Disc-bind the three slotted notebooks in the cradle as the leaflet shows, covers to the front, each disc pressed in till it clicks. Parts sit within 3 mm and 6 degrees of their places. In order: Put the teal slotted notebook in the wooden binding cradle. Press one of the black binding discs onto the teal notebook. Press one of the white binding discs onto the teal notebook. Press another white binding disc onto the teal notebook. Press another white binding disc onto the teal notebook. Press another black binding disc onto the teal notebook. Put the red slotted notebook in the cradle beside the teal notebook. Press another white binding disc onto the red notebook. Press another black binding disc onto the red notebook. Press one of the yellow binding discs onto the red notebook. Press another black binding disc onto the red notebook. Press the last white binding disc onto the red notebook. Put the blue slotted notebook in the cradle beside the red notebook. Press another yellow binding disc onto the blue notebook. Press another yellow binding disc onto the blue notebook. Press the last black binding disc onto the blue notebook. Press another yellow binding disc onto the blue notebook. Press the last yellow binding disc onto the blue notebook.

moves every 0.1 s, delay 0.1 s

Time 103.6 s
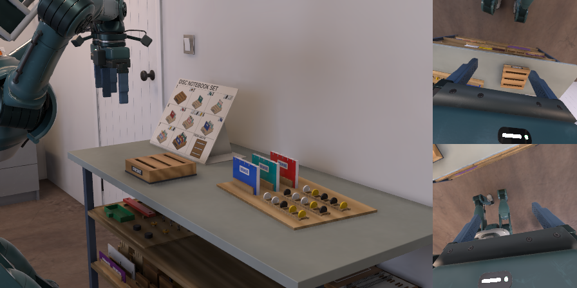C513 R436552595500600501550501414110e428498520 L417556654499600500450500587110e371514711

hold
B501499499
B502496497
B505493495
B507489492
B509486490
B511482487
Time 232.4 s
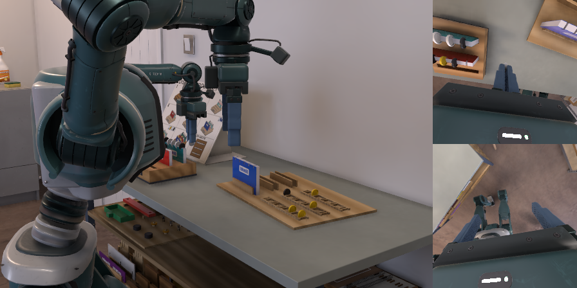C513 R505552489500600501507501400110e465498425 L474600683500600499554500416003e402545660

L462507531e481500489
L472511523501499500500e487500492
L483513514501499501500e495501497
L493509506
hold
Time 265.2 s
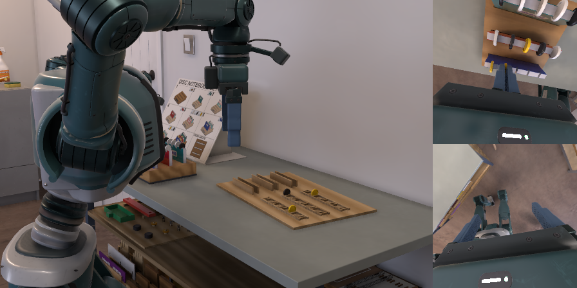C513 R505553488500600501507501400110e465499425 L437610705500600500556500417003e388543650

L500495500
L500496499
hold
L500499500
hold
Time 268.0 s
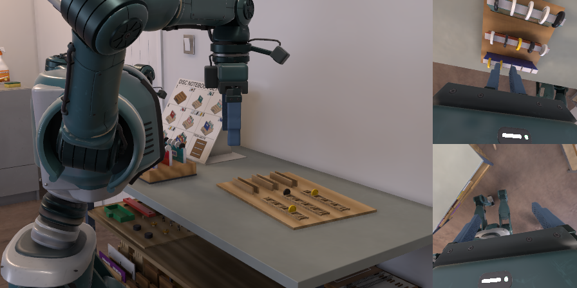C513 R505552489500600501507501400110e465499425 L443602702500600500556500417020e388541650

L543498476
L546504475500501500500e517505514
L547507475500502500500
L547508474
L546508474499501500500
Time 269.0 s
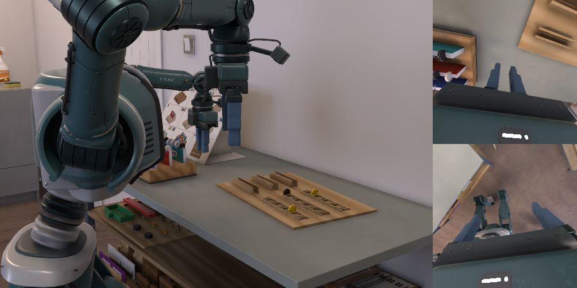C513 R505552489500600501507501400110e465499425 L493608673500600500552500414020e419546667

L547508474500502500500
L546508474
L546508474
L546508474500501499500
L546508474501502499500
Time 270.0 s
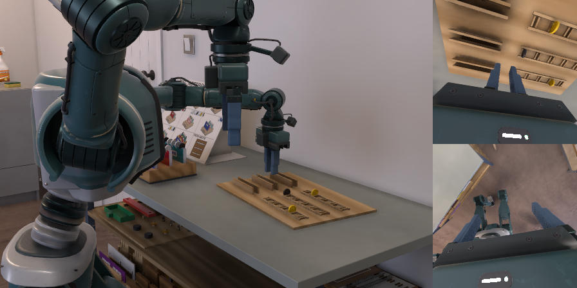C513 R505552489500600501507501400110e465499425 L544618645499600500547500412020e471562662

L523519487
L511516494
hold
L500501500
hold
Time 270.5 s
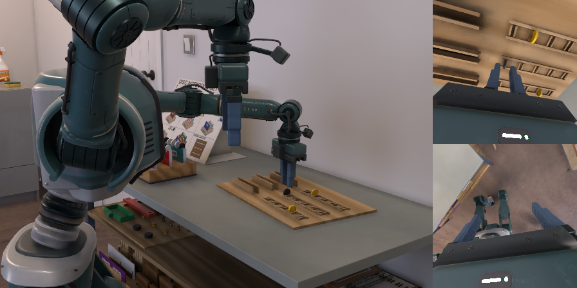C513 R505552489500600501507501400110e465499425 L550624641499600500547500412020e477565658

hold
hold
L500507501
L500513501500501500500
L500514500
L500510500
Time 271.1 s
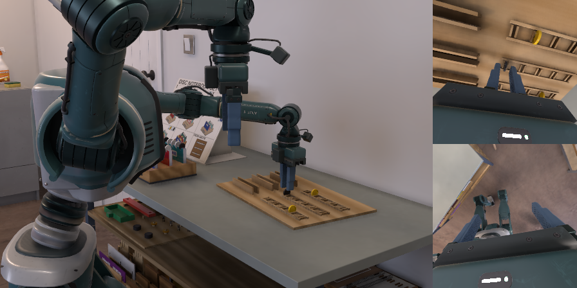C513 R505552489500600501507501400110e465499425 L550628641499600500546500411020e477567657

L500506500
hold
hold
hold
L500500500500500500480
hold
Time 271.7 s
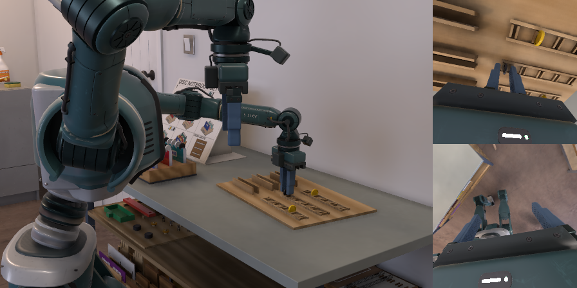C513 R505552489500600501507501400110e465499425 L550630641500600500546500411015e478567657

hold
hold
hold
hold
L499493500
L498482501
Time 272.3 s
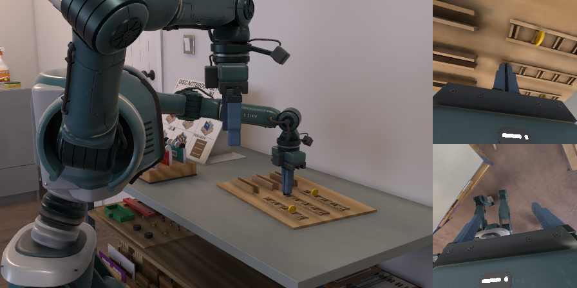C513 R505552489500600501507501400110e465499425 L550629641499600500546500411003e477567657

L492471505500499499500
L482465510
L471466515500499501500
L463471519500498501500
L459478522
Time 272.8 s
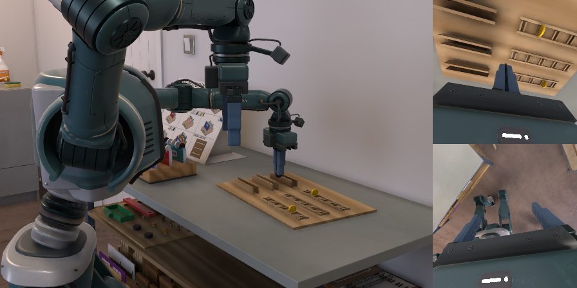C513 R505552489500600501507501400110e465499425 L540613646500600500547500412003e465560664

L457483523499499500500
L455487523499499501500
L455489524500499501500
L455491525500499501500
L455492524499498500500
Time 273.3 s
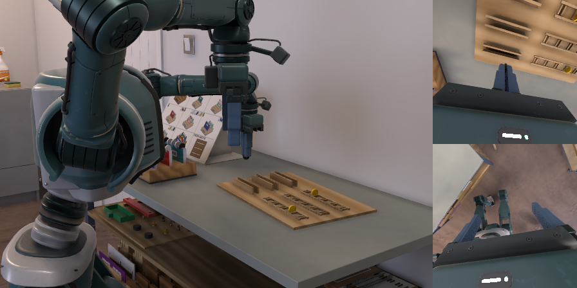C513 R505552489500600501507501400110e465499425 L516605659500600500549500413003e439553669

L454494524
L454495524500499501500e455490494
L454496525500499501500
L454496525
L453497524500499500500
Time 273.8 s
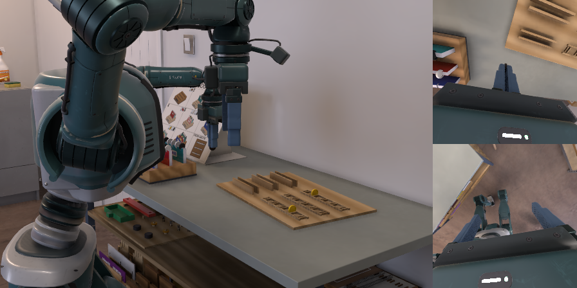C513 R505552489500600501507501400110e465499425 L490602673500600500552500414003e413546665

L454498524500498500500
L454498524e466496483
L454499524500499501500e470497483
L454499524e473498483
L453500525500498501500
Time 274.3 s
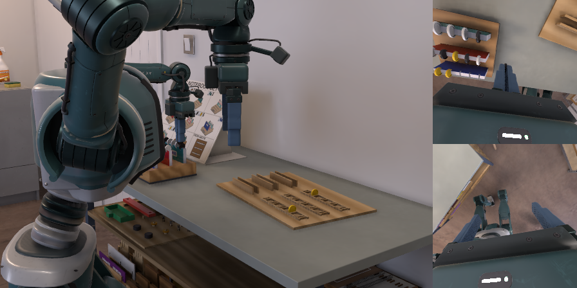C513 R505552489500600501507501400110e465499425 L465601686500600500554500416003e395543655

L454502524
L455505523500499500500
L464509519501499500500e486504489
L477514512
L488513506
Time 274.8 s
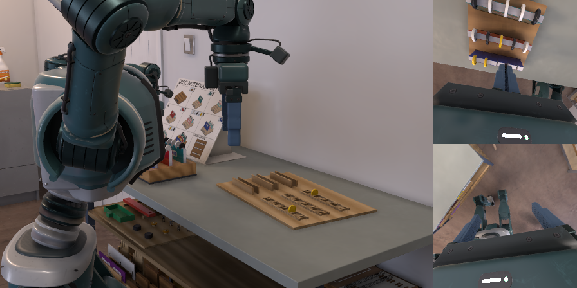C513 R505552489500600501507501400110e465499425 L443604698500600500556500417003e386544648

L496506502
L500501500
hold
hold
L500503500
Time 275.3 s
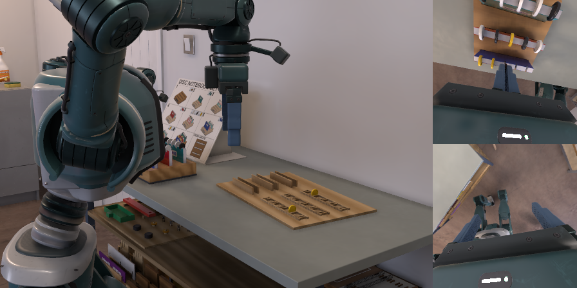C513 R505552489500600501507501400110e465499425 L441606699500600500556500417003e386544648

L500506500
L501508501
L501510500
L500512500
L500512500
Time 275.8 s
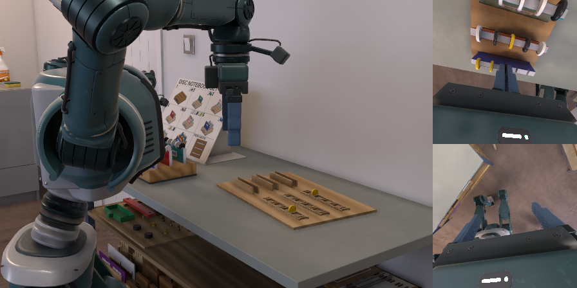C513 R505552488500600501507501400110e465499425 L441610699500600501556500417003e386544649

hold
L499509500
L500503500
L500497500
L500496500
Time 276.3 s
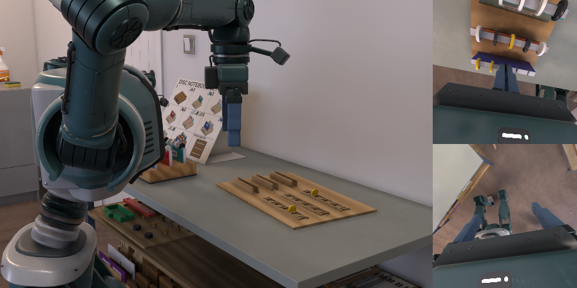C513 R505553489500600501507501400110e465499425 L441610699500600500556500417003e386544649

hold
hold
L500499500
hold
hold
L500499500
hold
L500499500
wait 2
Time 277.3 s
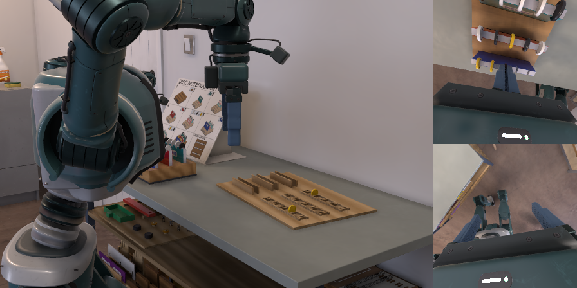C513 R505552489500600501507501400110e465499425 L441609699500600500556500417003e386544649

L500502500
L500504500
L500503500
hold
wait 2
L500501500500500500517
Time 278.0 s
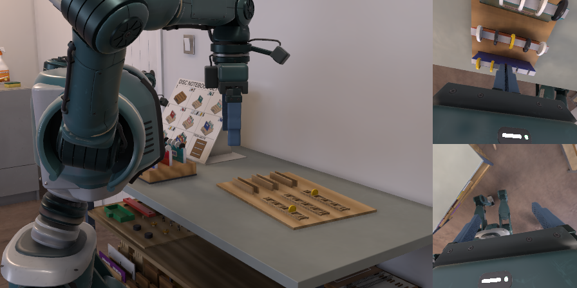C513 R505552489500600501507501400110e465499425 L441610699500600500556500417003e386544649

hold
L500500500
hold
L500498499
L501489499e499501499
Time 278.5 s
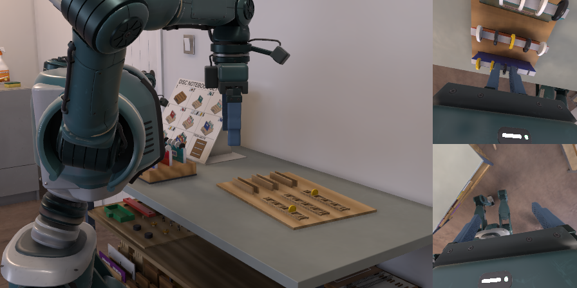C513 R505552489500600501507501400110e465499425 L441610699500600500556500417020e386544649

L505479496
L516479487
L528484477499501500500
L537493470
L540500466500501500500e511502510
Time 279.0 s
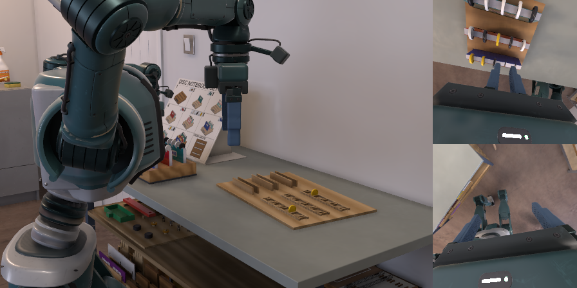C513 R505552489500600501507501400110e465499425 L452601690500600500555500416020e388542650

L541505465
L541506465500501500500
L541507465
L541507465500501499500
L541508466500502499500e530508518
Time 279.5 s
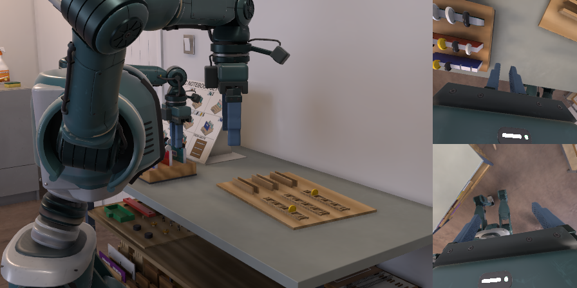C513 R505552489500600501507501400110e465499425 L472604672499600500554501416020e400543659

L541507466e537512519
L541507465499501500500
L541507465
L540508465500501500500
L540507465500502499500
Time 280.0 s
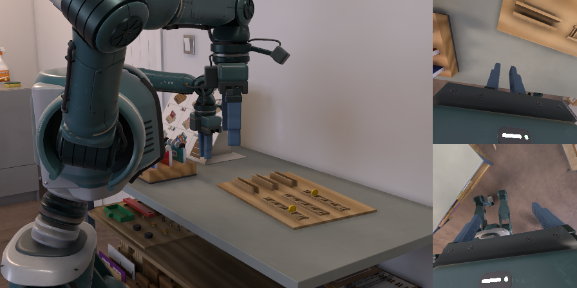C513 R505552489500600501507501400110e465498425 L494608653499600500552500414020e424549668

L541507465
L541507464500501500500
L541507465500501500500
L540507465500501499500
L540507465500501499500
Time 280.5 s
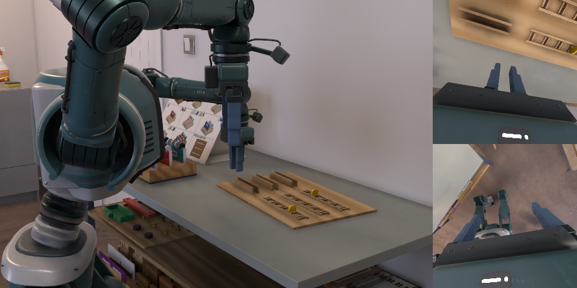C513 R505552489500600501507501400110e465498425 L519612631500600500549500413020e454557668

L540507465500502500500
L541508465
L540509465500501499500
L539511466500501499500
L536513469
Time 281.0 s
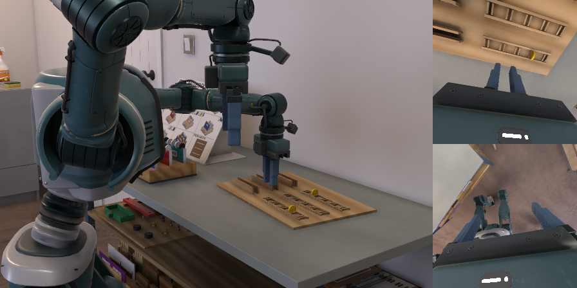C513 R505552489500600501507501400110e465498425 L539616614499600500548500412020e481564656

L526516478500501499500
L514518488
L505512495
L502504499
hold
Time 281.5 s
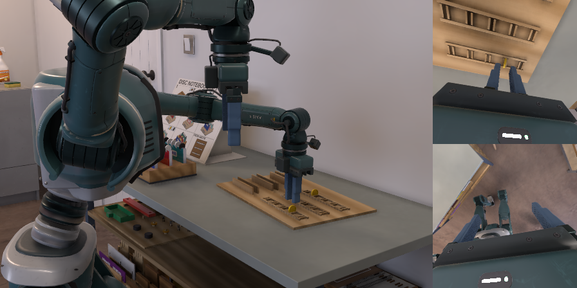C513 R505552489500600501507501400110e465498425 L549624605500600500547500412020e489568649

hold
hold
hold
L499506501
L499513501
L499514501
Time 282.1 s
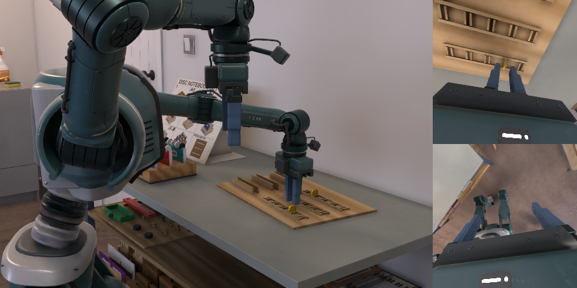C513 R505552489500600501507501400110e465498425 L549626605500600500547500412020e488569649

L500511500
L500506500
hold
hold
L500500500500501500480
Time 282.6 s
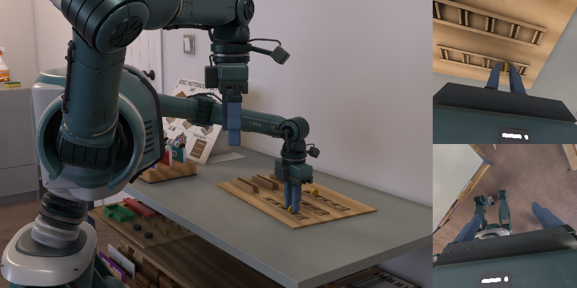C513 R505552489500600501507501400110e465498425 L549629605500600500547500412020e488570649

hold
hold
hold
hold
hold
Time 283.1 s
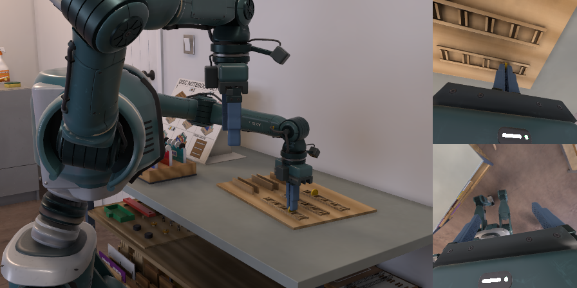C513 R505552489500600501507501400110e465498425 L549629605500600500546500411003e488570649

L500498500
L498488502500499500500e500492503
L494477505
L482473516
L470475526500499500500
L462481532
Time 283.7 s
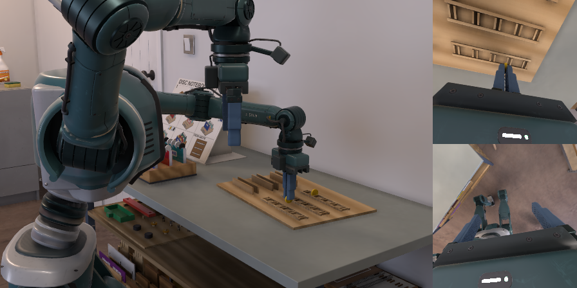C513 R505552489500600501507501400110e465499425 L543620610501600500547500412004e480564656

L460487534500499501500
L458491535500499501500
L458493535499498501500
L458493535
L458493536500499501500
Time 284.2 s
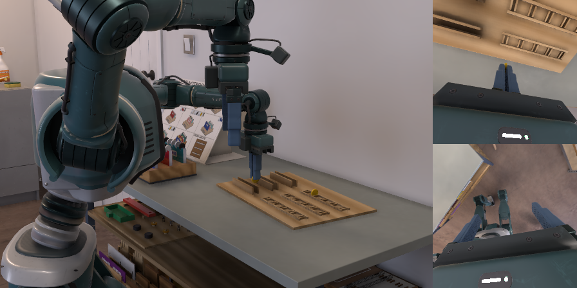C513 R505552489500600501507501400110e465499425 L521613629500600499549499413003e453557668

L458493536
L458493535500499501500
L457492536500498500500
L458492536e445486492
L458493535500499501500
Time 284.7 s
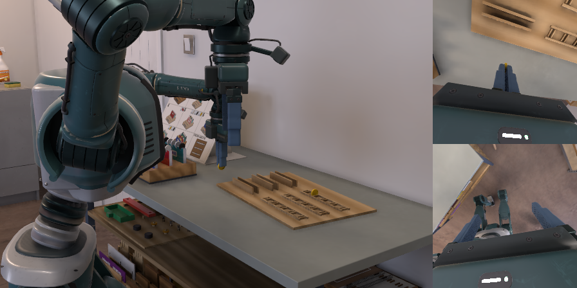C513 R505552489500600501507501400110e465499425 L497609649500600500551500414003e421548667

L458493535500499501500
L457493535500499501500
L457493536
L458493536500498500500
L458493535e469496480
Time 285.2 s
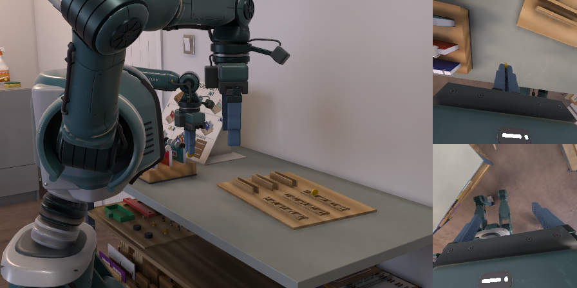C513 R505552489500600501507501400110e465499425 L474605669500600500553499415003e398542657

L458493534500499501500e474499482
L458493535501499501500e478498483
L458496535e482498485
L461500532500499500500e487501489
L471507523500499500500
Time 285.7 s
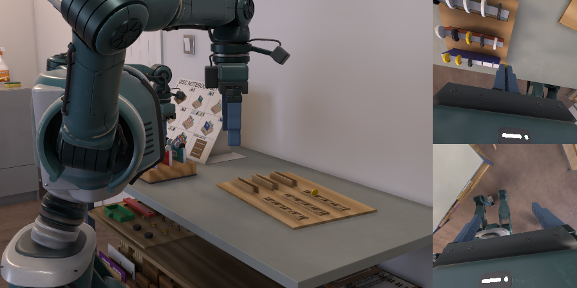C513 R505552489500600501507501400110e465499425 L451602688500600500555500416003e386542648

L482512514500499501500
L493509506
L499503502
hold
L500500500
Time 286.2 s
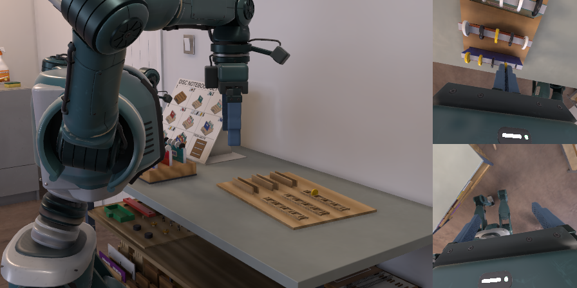C513 R505552489500600501507501400110e465499425 L444606693500600500556500417003e386542648

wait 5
L500503500
L500506500
L501509500
L501510500
L500512500
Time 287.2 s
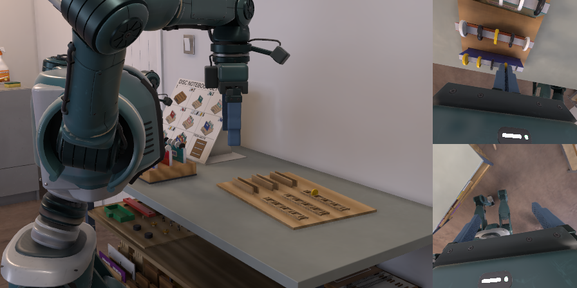C513 R505552489500600501507501400110e465499425 L444609693500600500556500417003e386542648

L500512500
L500511500500500500500
L500509500
L500503500
L500497500
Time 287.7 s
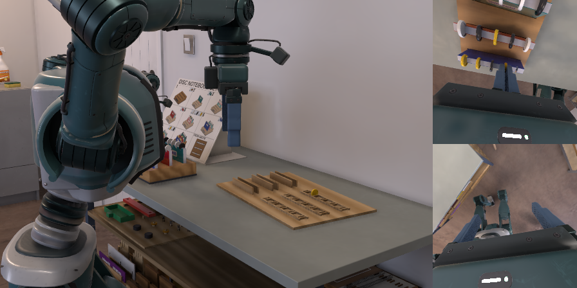C513 R505553489500600501507501400110e465499425 L444610693500600500556500417003e386542648

L500496500
hold
hold
hold
L500502500e499504500
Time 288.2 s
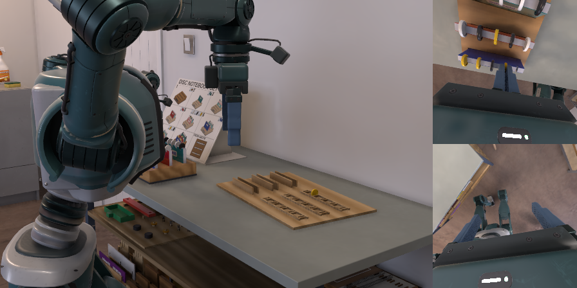C513 R505552489500600501507501400110e465499425 L444609693500600500556500417003e386542648

L500503500
L500503500
hold
hold
hold
L500502500500500500517
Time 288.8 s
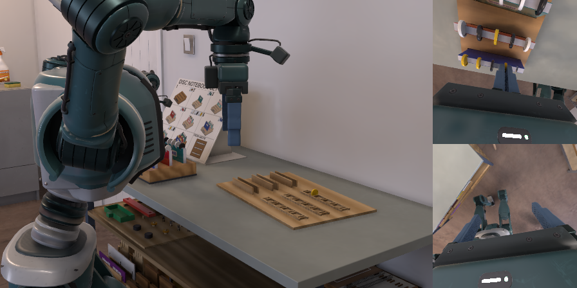C513 R505552488500600501507501400110e465499425 L444609693500600500556500417003e386543648

hold
hold
hold
L501494499
L502484499
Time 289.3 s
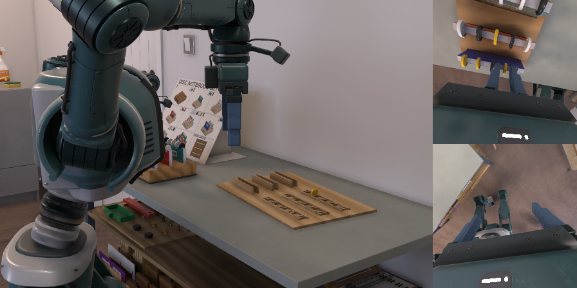C513 R505552489500600501507501400110e465499425 L444609693500600500556500417020e386543648

L511479495
L525481490500501500500
L537488485e516502514
L544496482500501500500
L547502481
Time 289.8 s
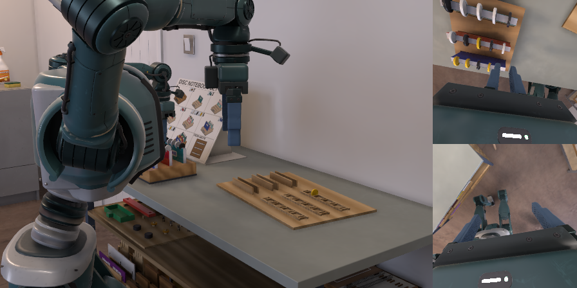C513 R505552489500600501507501400110e465499425 L459601687500600500555500416020e392542653

L547506480500501500500
L548507480
L548507480500502500500
L548507480e539512518
L547508480500501499500e539513515
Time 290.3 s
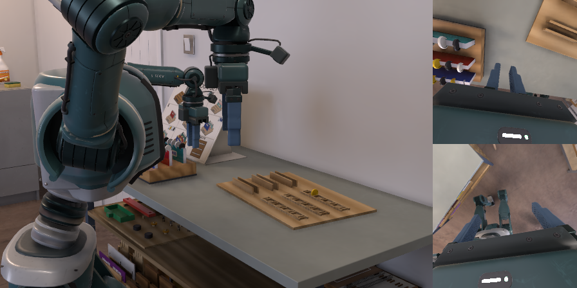C513 R505552489500600501507501400110e465499425 L486605676499600500553501415020e412545665

L547508480500501499500e543514513
L547507480
L548507480500501500500
L547508480500502500500
L547507480
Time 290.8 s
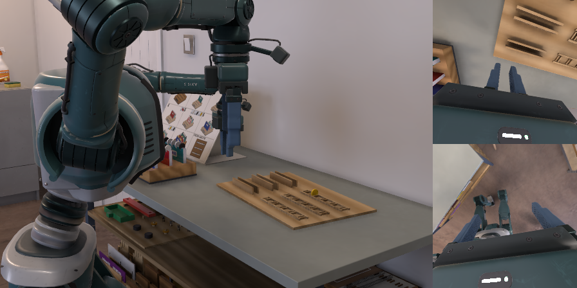C513 R505552489500600501507501400110e465499425 L512609665499600500551500414020e437553669

L547507480500501499500
L547507480
L547507480500501500500
L547507480501502500500
L547507480
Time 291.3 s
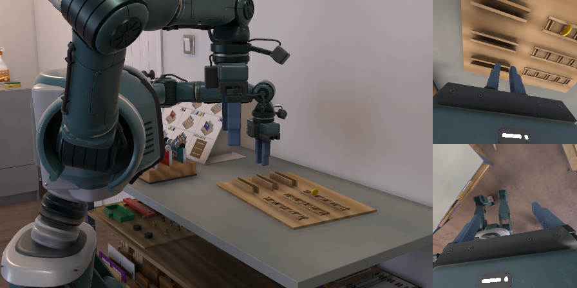C513 R505552489500600501507501400110e465499425 L538613654499600500549500413020e464560665

L547508480500501499500
L546508480500501499500
L545510481
L545512481501501499500
L536515485501502499500
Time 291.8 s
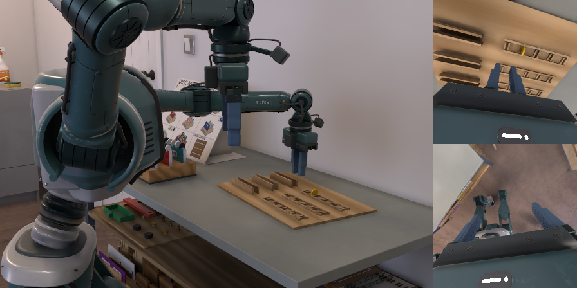C513 R505552489500600501507501400110e465499425 L564618642499600500547500412020e489564649

L523518491
L511515497
hold
hold
L500500501500500500500
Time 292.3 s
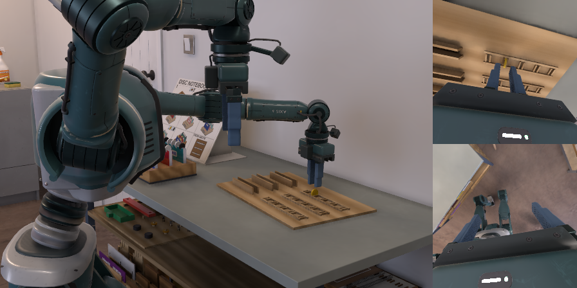C513 R505552489500600501507501400110e465499425 L570624640500600500546500411020e495566643

hold
hold
L501506500
L502512500
L501514500
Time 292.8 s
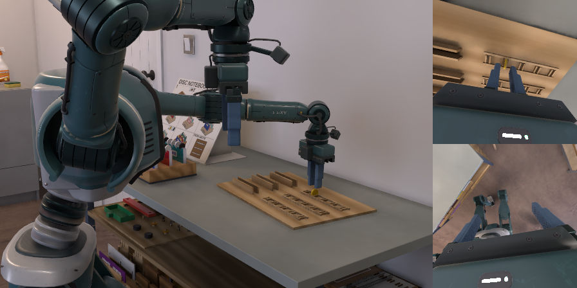C513 R505552489500600501507501400110e465499425 L571626640500600500546500411020e496567642

L500511501
L500506500
hold
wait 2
L500500500500500500480
hold
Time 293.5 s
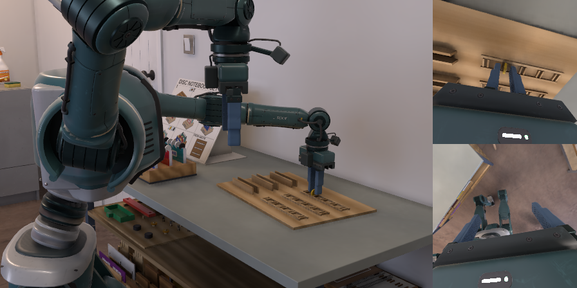C513 R505552489500600501507501400110e465499425 L571629640500600500546500411020e496568641

hold
hold
hold
hold
L499494501
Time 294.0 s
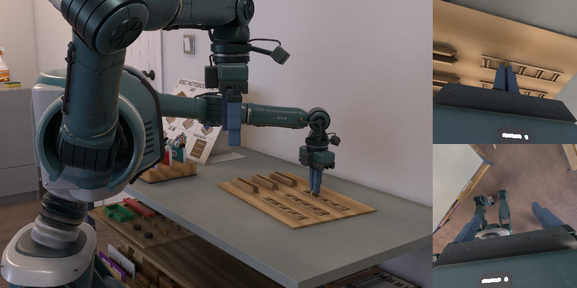C513 R505552489500600501507501400110e465499425 L571629640500600500546500411004e496568641

L497483501
L488475505500499500500
L472473511e472487530
L460478516499499500500
L454484519499498500500
